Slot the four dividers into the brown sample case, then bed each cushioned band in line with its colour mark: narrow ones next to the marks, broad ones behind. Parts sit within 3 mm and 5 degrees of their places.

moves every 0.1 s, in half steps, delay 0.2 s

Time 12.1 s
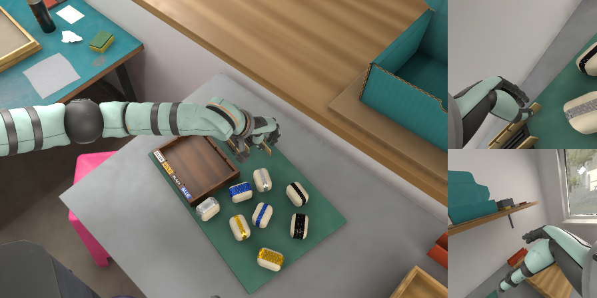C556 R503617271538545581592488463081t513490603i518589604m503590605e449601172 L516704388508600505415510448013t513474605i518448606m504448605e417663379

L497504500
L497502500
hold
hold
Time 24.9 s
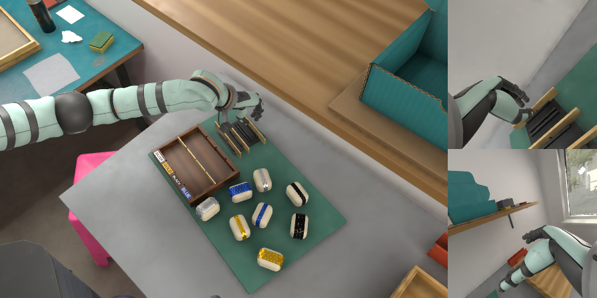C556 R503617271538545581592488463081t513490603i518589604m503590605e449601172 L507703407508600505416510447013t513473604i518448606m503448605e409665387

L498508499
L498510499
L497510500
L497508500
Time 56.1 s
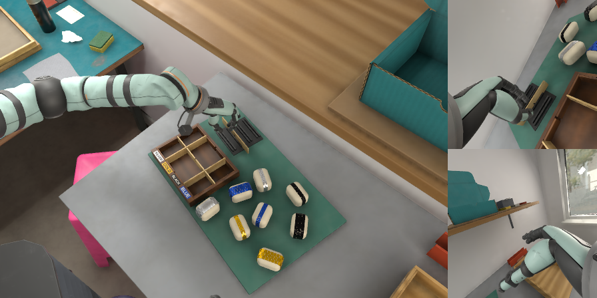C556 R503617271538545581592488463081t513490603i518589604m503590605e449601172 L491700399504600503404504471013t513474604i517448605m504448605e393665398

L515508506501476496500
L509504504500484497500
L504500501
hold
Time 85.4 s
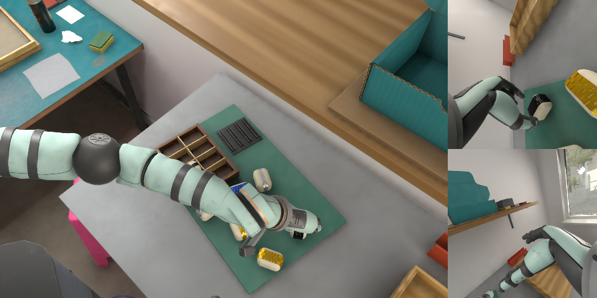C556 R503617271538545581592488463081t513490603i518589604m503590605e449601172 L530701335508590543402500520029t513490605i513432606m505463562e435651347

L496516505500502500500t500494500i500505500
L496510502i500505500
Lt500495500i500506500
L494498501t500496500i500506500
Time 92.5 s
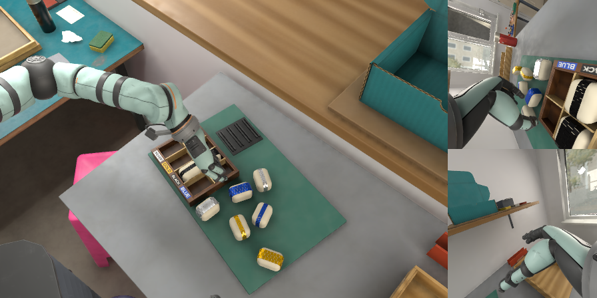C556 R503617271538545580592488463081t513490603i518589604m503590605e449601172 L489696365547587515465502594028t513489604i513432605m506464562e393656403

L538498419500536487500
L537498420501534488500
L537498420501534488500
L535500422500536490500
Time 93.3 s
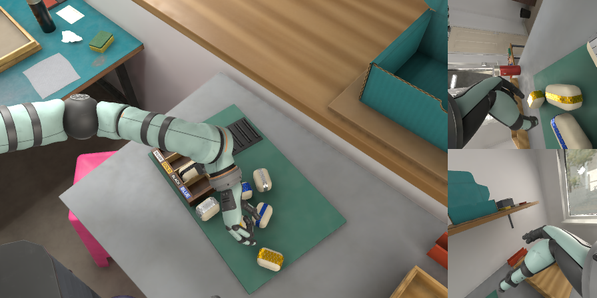C556 R503617271538545580592488463081t513490603i518589604m503590605e449601172 L506697330561578487517503599028t513489604i513432605m506464562e418662379

L507510483501512496500
L500504493500506497500
hold
hold
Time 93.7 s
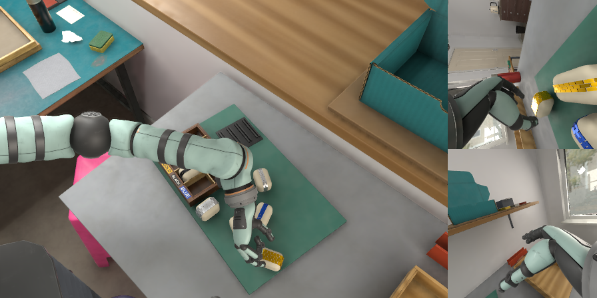C556 R503617271538545581592488463081t513490603i518589604m503590605e449601172 L511700320562574475536501593028t513489604i513432605m506464562e424662368

hold
hold
L500504500501500498500
L503510500
L504518498501500498500
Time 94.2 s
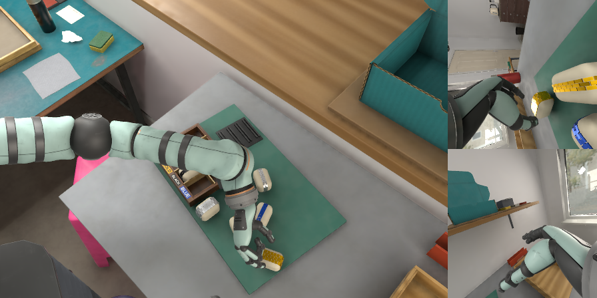C556 R503617271538545581592488463081t513490603i518589604m503590605e449601172 L511701319562574474537501593028t513489604i513432605m506464562e424662368

L506522499t500497500i500503500
L502516501t500495500i500505500
L497508500
L497504500t500495500i500505500
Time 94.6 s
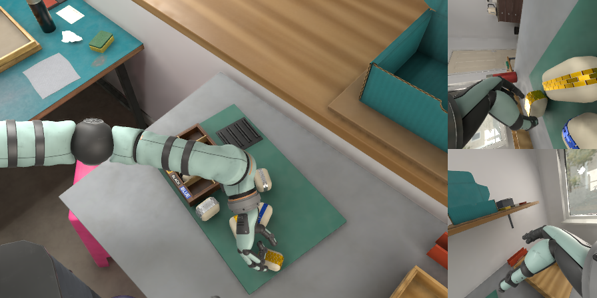C556 R503617271538545581592488463081t513490603i518589604m503590605e449601172 L512704319563573475537500593028t513489604i513432605m506464562e425663365

Li500504500
Lt500497500i500504500
Lt500499500i500501500
Lt500497500i500502500m500500498
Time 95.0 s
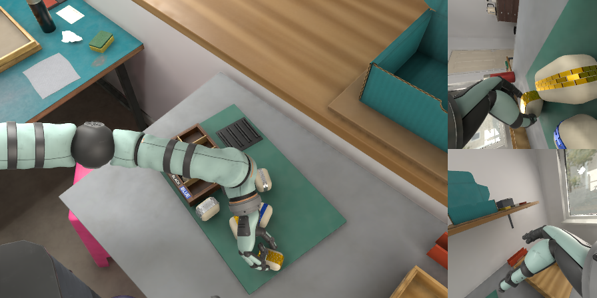C556 R503617271538545581592488463081t513490603i518589604m503590605e449601172 L513707319563573475537500593021t513484604i513438605m506464562e425664364

Lt500495500i500503500m500500497
L497490500
L497480500i501504499m500500497
L496458502t500496499i501506499
L494440505501498498500t500496499
L486438519500492500500t500495499
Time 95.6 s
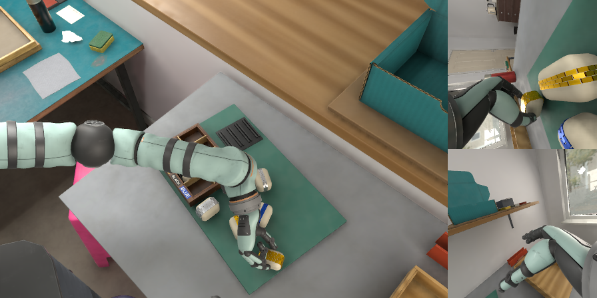C556 R503617271538545581592488463081t513490603i518589604m503590605e449601172 L513705319563573475537500593018t513482605i513439605m506463559e425663364

L475444537500486500500e476486559
L463464560498480499500e455496574
L453484577498474499500
L449494586498468499500
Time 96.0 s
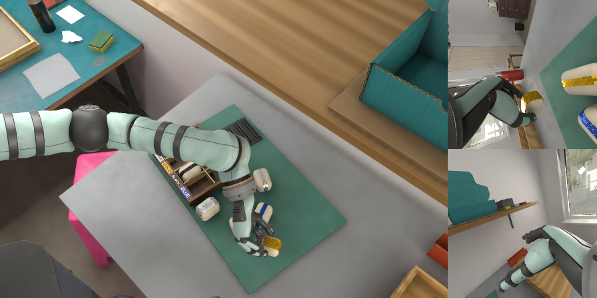C556 R503617271538545581592488463081t513490603i518589604m503590605e449601172 L510693323565573479532499595018t513482604i513440605m506463558e422660374

L446496590500466500500
L446498590500468500500
L447498588500468500500
L449498589500468500500
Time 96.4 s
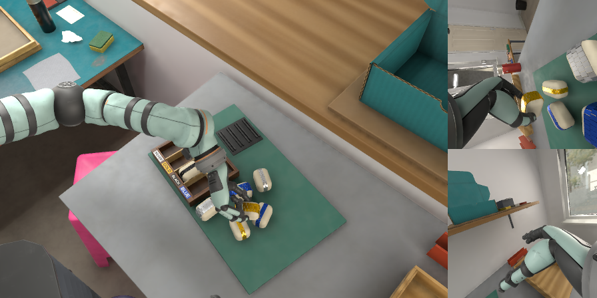C556 R503617271538545581592488463081t513490603i518589604m503590605e449601172 L500691342568573495509499600017t513482604i513440605m506463558e406662392

L449498589500468500500
L448500591500466500500
L449498589500466500500
L450498588500468500500
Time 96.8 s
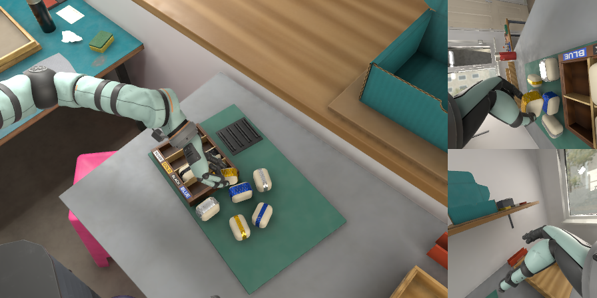C556 R503617271538545581592488463081t513490603i518589604m503590605e449601172 L489691363568573512484499599017t513482604i513441605m506463558e388661403

L452500582500468500500
L462506564500468500500
L474512545500470500500
L485512527500476500500
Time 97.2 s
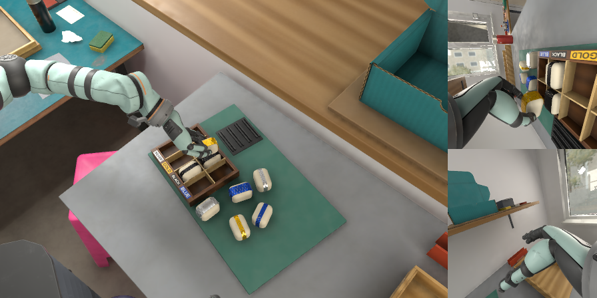C556 R503617271538545581592488463081t513490603i518589604m503590605e449601172 L478692383562573528459500591017t513482604i513441605m506463558e372657409

L493508510501484498500
L496504502
L498500499500498500500
hold
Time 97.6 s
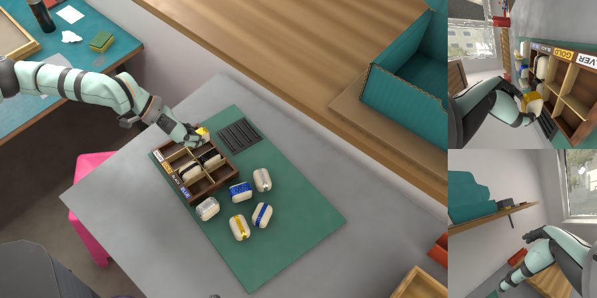C556 R503617271538545581592488463081t513490603i518589604m503590605e449601172 L474695390557573539443500582017t513482604i513441605m506463558e367659409

L498496499
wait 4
L500498497
hold
hold
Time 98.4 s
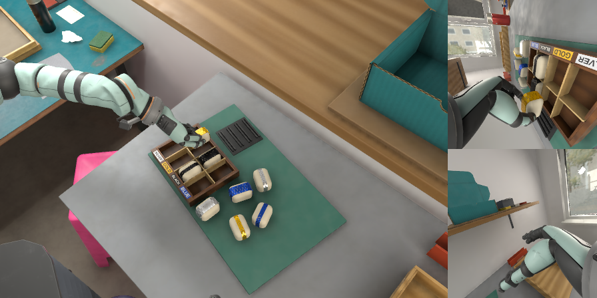C556 R503617271538545581592488463081t513490603i518589604m503590605e449601172 L474695390556573540443500582017t513482604i513441605m506463558e367659409

hold
L497504500
L496510499498498499500
L496520499
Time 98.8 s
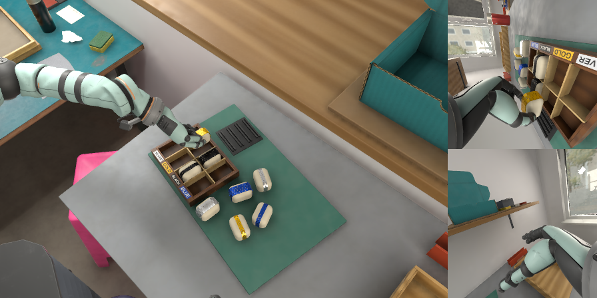C556 R503617271538545581592488463081t513490603i518589604m503590605e449601172 L474695390556573540443500582017t513482604i513441605m506463558e367660408

L498528499498500499500
L498528499498500499500
L496524499
L497514498
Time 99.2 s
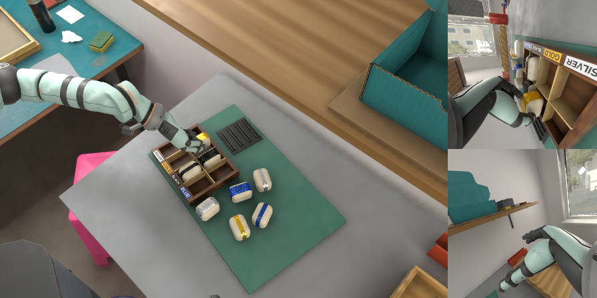C556 R503617271538545581592488463081t513490603i518589604m503590605e449601172 L474700390556573539442501582017t513482604i513441605m506463558e366662407

L498506499
hold
hold
L498498499
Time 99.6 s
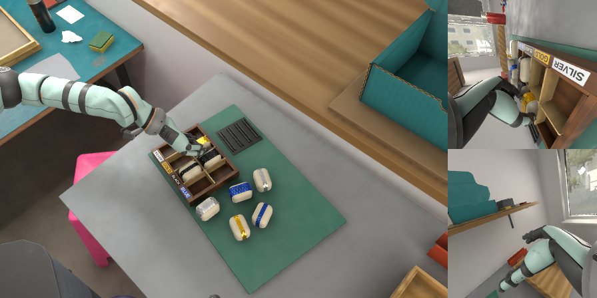C556 R503616271538545581592488463081t513490603i518589604m503590605e449601172 L474704390557573539442502581017t513482604i513441605m506464558e366664406

hold
Lt501495500i500503500
hold
hold
hold
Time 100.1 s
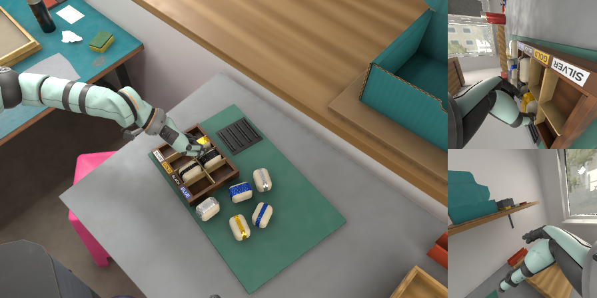C556 R503617271538545581592488463081t513490603i518589604m503590605e449601172 L474704390557573539442502581017t513482604i513441605m506464558e366665406

Lt500495499i500505499
Lt500490497i501510497m500500499
L500496500t501484495i502516495m500500498
L499496502t501488497i502512497
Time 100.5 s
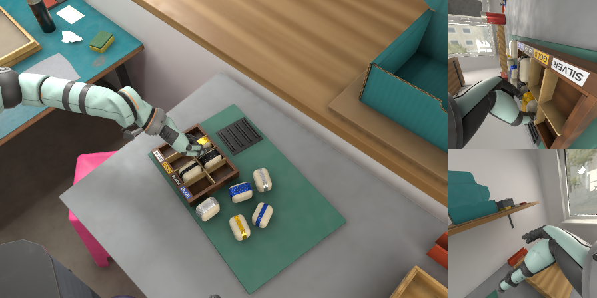C556 R503617271538545581592488463081t513490603i518589604m503590605e449601172 L474705390557573539442502581016t514481605i512440606m506464558e366665406

Lt500496500i500503500m500500501
Lt500502501i500498501
L497496500t500503501i500497501
Lt500503500i500497500
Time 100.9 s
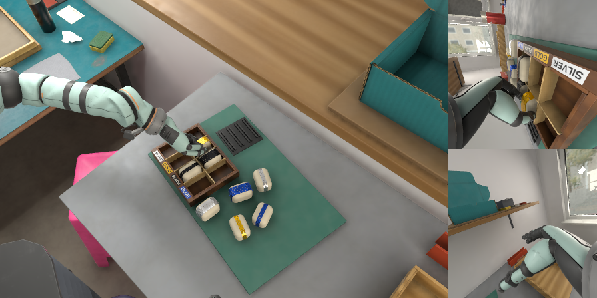C556 R503617271538545581592488463081t513490603i518589604m503590605e449601172 L474704390556573539442502581014t514480604i513442605m506463556e366664406

Lt500503500i500497500
Lt500505500i500495500m500500501
Lt499503500i500495500m500500503
Lm500500503
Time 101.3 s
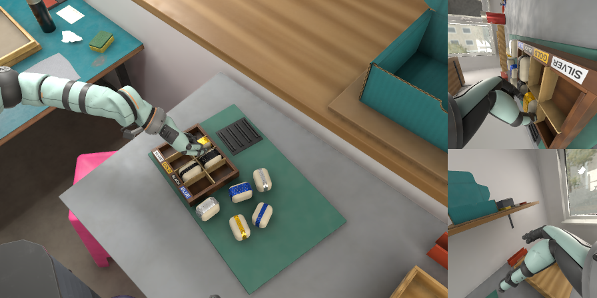C556 R503617271538545581592488463081t513490603i518589604m503590605e449601172 L474704390557573539442502581020t514483605i512438606m506463558e366664406

Li500496499m500500503
hold
hold
hold
L498488499m500500501
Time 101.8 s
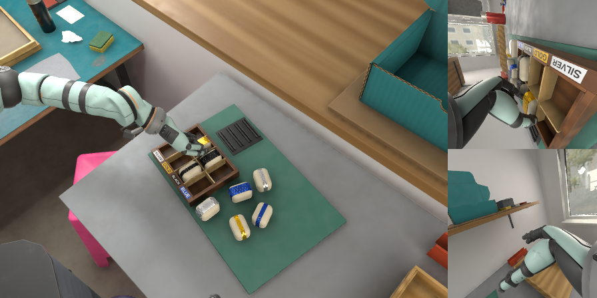C556 R503617271538545581592488463081t513490603i518589604m503590605e449601172 L474704390556573539442502581024t513486605i512435605m506464561e366664406

L498478499i501497501
L501470496
L507464488500502500500t500503500i500498501
L520470470499508502500
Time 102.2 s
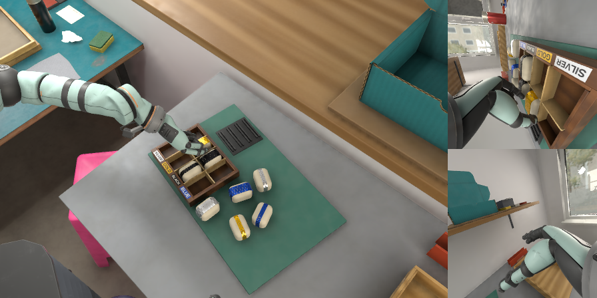C556 R503617271538545581592488463081t513490603i518589604m503590605e449601172 L474703390557573539442502581025t513486605i512434605m506464562e366663407

L533480452499514502500
L545490436500518503500i500501500
L551498424500520503500
L555500419500522503500
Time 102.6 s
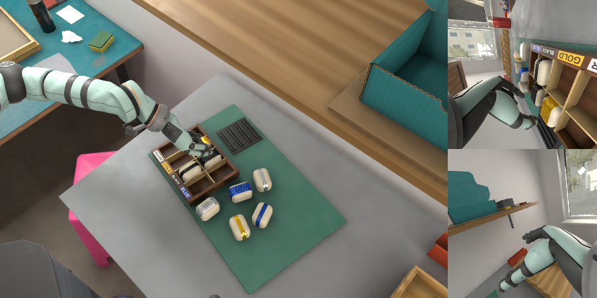C556 R503616271538545580592488463081t513490603i518589604m503590605e449601172 L477697385558573536445502584028t513488605i513431606m506464562e372661407

L551502421498522503500
L543506435499518502500
L534510448499514502500
L522510464500510500500
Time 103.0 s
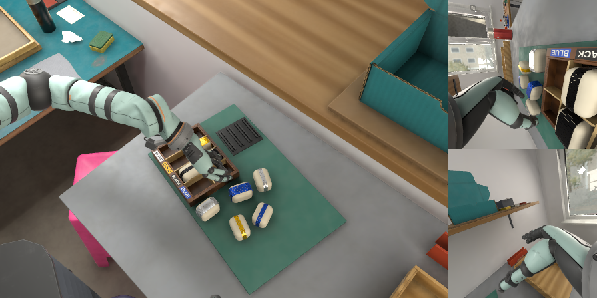C556 R503617271538545580592488463081t513490603i518589604m503590605e449601172 L491698367561575526461500592028t513489605i513432606m506464562e388663402

L510508480500506500500
L503504492
hold
hold
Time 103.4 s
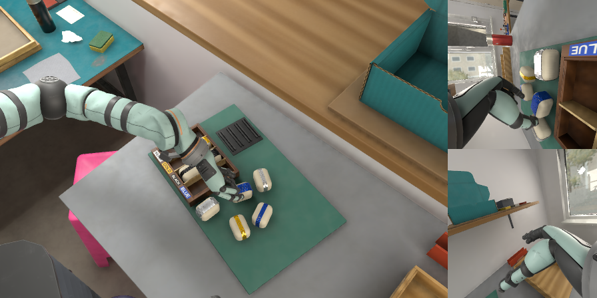C556 R503617271538545581592488463081t513490603i518589604m503590605e449601172 L496700358562576521468500595028t513489605i513432606m506464562e396665397

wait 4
L496496502
hold
hold
hold
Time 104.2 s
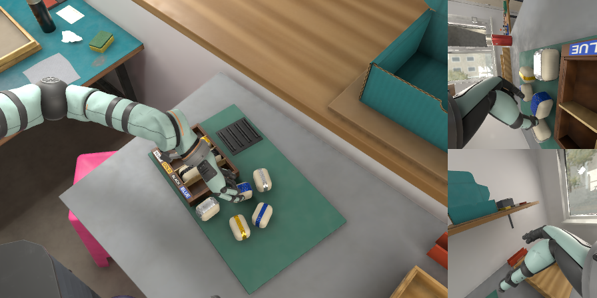C556 R503617271538545581592488463081t513490603i518589604m503590605e449601172 L497701358562576520469500595028t513489605i513432606m506464562e396665397

L502502501
L503510502
L503516502
L502520501t500497500i500502500
L500516500t500495500i500505500
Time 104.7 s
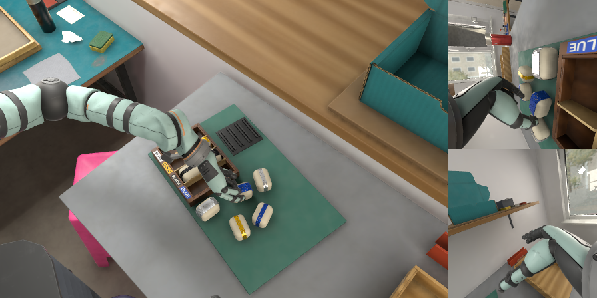C556 R503617271538545581592488463081t513490603i518589604m503590605e449601172 L497702358562576520468500595028t513489605i513432606m506464562e396665396

L499510502
Lt500495500i500506500
Lt500495499i500507499
Lt500495499i500507499
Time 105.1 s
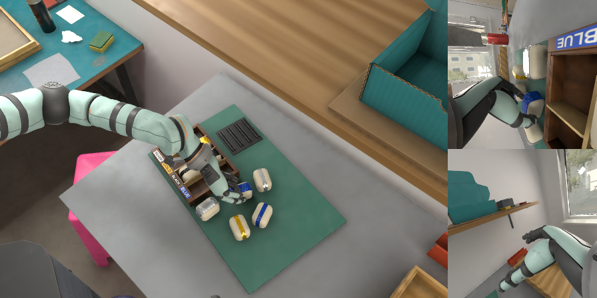C556 R503617271538545581592488463081t513490603i518589604m503590605e449601172 L498706358562576520469500595024t513486605i513435606m506464562e396667395

Lt500497499i500504499
Lt500495499i501505499m500500498
Lm500500497
L498490499
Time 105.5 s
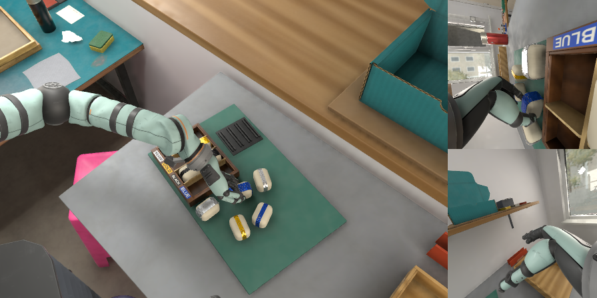C556 R503617271538545581592488463081t513490603i518589604m503590605e449601172 L498706359562576520468500595019t513483605i513439605m506464562e396667395

L498480499m500500497
L497460500
L495442504e503480512
L486438512500494500500e494480518
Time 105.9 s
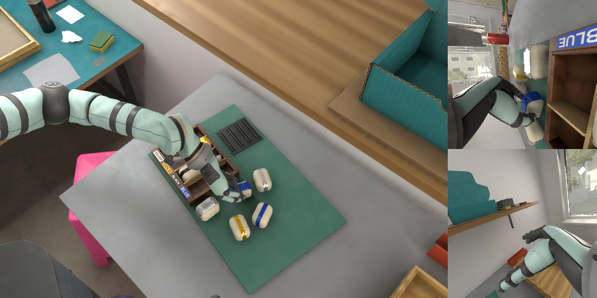C556 R503617271538545581592488463081t513490603i518589604m503590605e449601172 L498705358562576520469500595018t513482604i513440605m506464560e396666395

L476444522501486498500
L464464538501476498500
L454486548500470500500
L458502546500472500500
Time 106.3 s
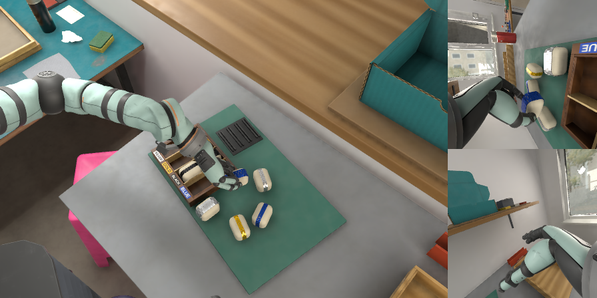C556 R503617271538545581592488463081t513490603i518589604m503590605e449601172 L495693361561575524464500593018t513482604i513440605m506464558e394662400

L469512535500478500500
L480514520500486500500
L490512507500494500500
hold
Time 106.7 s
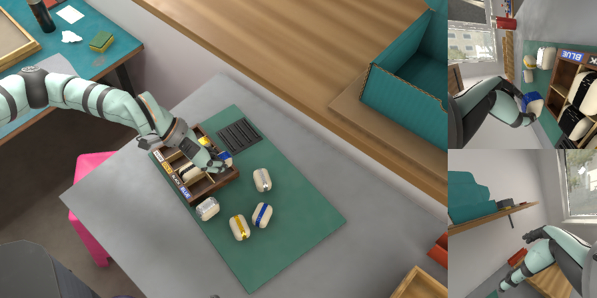C556 R503616271538545581592488463081t513490603i518589604m503590605e449601172 L487693371555575536446500584017t513482604i513440605m506464558e385663403

hold
hold
hold
hold
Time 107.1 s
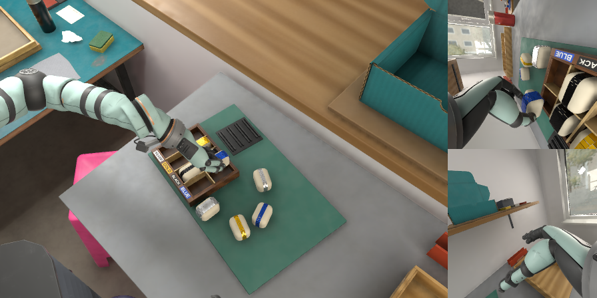C556 R503617271538545581592488463081t513490603i518589604m503590605e449601172 L486695372554575537443500582017t513482604i513440605m506464558e383664403

L498504499
L500512497501498498500
L500522497
L498528499500498497500
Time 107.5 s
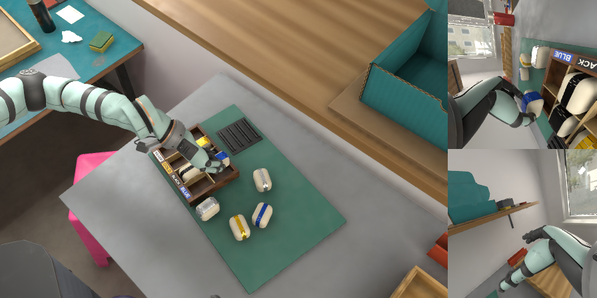C556 R503617271538545581592488463081t513490603i518589604m503590605e449601172 L486696372554575537443500582017t513482604i513440605m506464558e383664403

L498528499
L498524499
L498516499
L498508499
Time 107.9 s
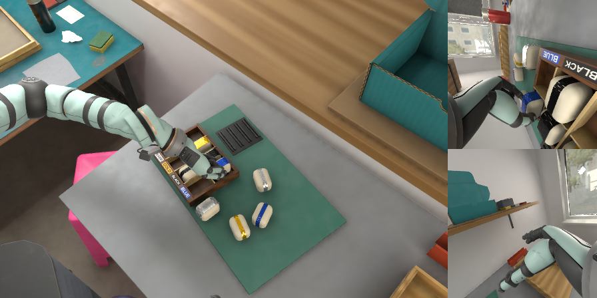C556 R503617271538545581592488463081t513490603i518589604m503590605e449601172 L486702372555575538442501582017t513482604i513440605m506464558e382668401

Lt502498500m500500499
hold
hold
hold
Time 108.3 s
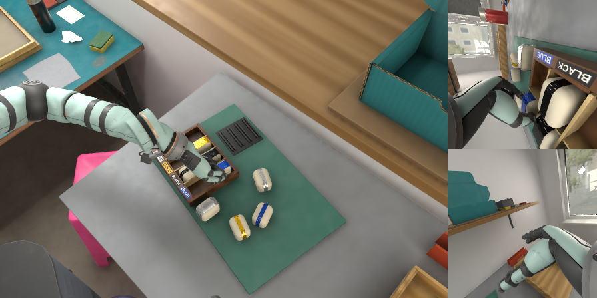C556 R503617271538545581592488463081t513490603i518589604m503590605e449601172 L486704372555575538442501582017t513482604i513440605m506464558e382670400

hold
Lt500499500i500502500
Lt499500500i500499500
Lt500501500
Lt500502500i500498500
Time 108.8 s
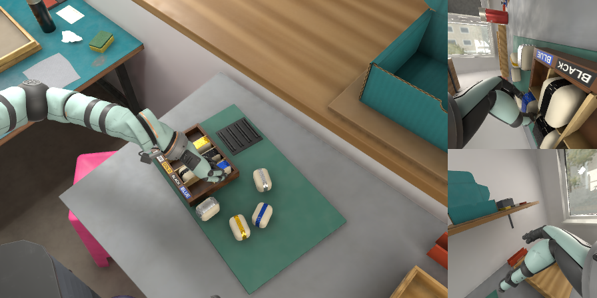C556 R503617271538545581592488463081t513490603i518589604m503590605e449601172 L486704372555575538442501582018t513482604i513440605m506464557e382670400

Lt500503500i500498500
Lt500503500i500498500
Lt500503500
Lt500503500
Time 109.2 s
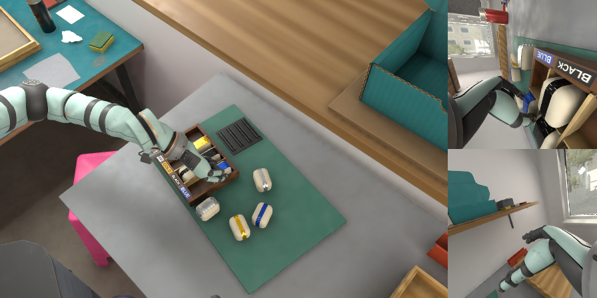C556 R503617271538545581592488463081t513490603i518589604m503590605e449601172 L486704372555575538442501582020t513483604i513438605m506464557e382670400

hold
Lt500503500
L498492499
L498484499t501503500
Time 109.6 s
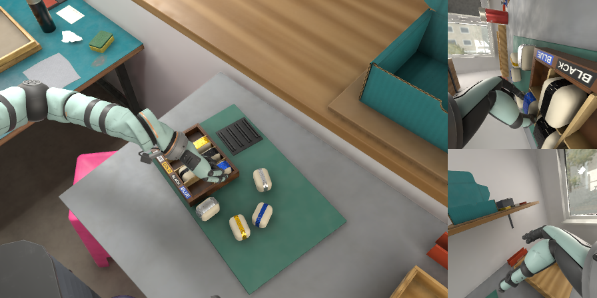C556 R503617271538545581592488463081t513490603i518589604m503590605e449601172 L486704372555575538442501582022t513484604i513437605m506464557e382670400

L500474497501498498500
L503464492t500501500m500500501
L511466481500492500500t500503500i500496500m500500503
L526476465500482500500t499503500m500500504
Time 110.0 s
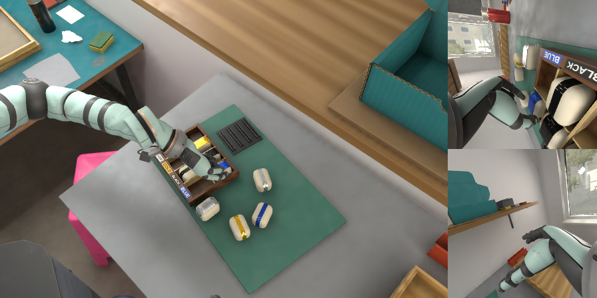C556 R503617271538545581592488463081t513490603i518589604m503590605e449601172 L487701371555574539441501581024t514487604i513437605m506464557e383669401

L542486444500476500500t499502500m500500504
L552494429500470500500i500498500
L556500424502466501500
L557502423503464500500
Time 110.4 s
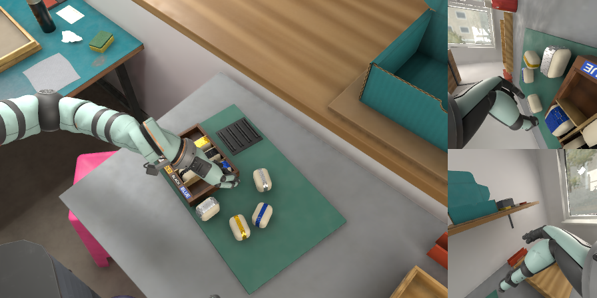C556 R503617271538545580592488463081t513490603i518589604m503590605e449601172 L494697362548574546431500572028t513489604i513433605m506464561e391672394

L551504428503468500500
L541510438501472498500
L529512457501480498500
L516510475501488498500
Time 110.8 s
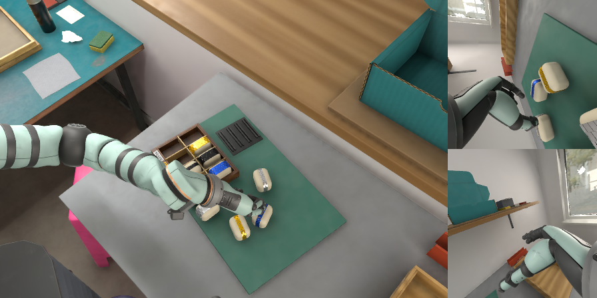C556 R503617271538545581592488463081t513490603i518589604m503590605e449601172 L505698348536574557416499554029t513489604i513432605m506464562e408678374

L507506488500494500500
hold
hold
L497498500
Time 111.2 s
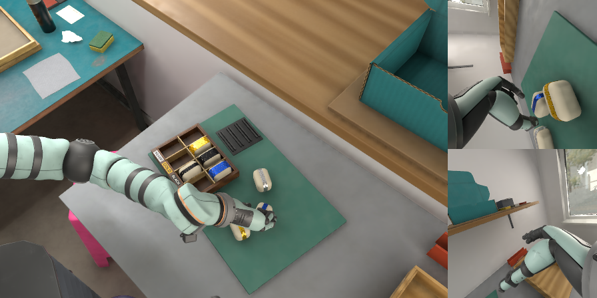C556 R503617271538545581592488463081t513490603i518589604m503590605e449601172 L509701342529574561411499545029t513489604i513432605m506464562e414678364

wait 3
L499502504
L501510506
L502518507500500497500
L502522507t500497500i500503500
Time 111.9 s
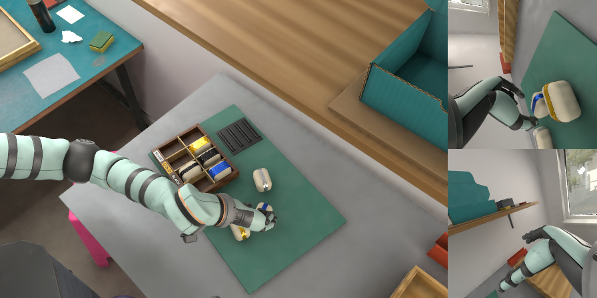C556 R503617271538545581592488463081t513490603i518589604m503590605e449601172 L510701342530574560411499545029t513489604i513432605m506464562e414678364

L499518504t500495500i500505500
L498512503t500495500
Lt500495500i500505500
Lt500496500i500505500
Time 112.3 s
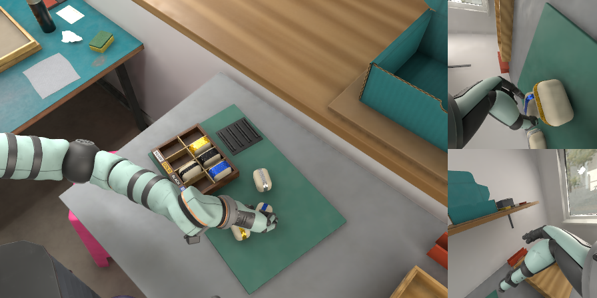C556 R503617271538545581592488463081t513490603i518589604m503590605e449601172 L510706343530574560411500545026t513487604i513434605m506464562e413679364

Lt500496500i500505500
Lt500499500i500502500
Lt500497499i500503499m500500498
L497496500
L497490500t500495499i500504499m500500497
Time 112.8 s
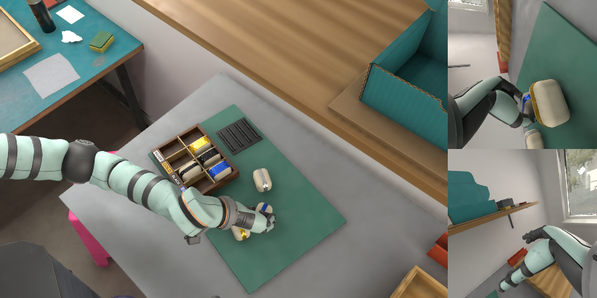C556 R503617271538545581592488463081t513490603i518589604m503590605e449601172 L510707343530574560411500545020t513484605i513439606m506464562e413679364

L497482500
L497462500m500500498
L495444504500502500500t500496500
L483438510500506500500m500500499
